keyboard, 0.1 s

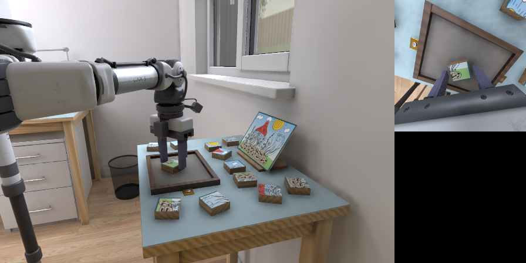R -68 243 561, 0 100 0, 78 0 -62, 57. Base. Camera 1013, 0 28 96, 100 2 0

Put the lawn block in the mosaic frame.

> x21
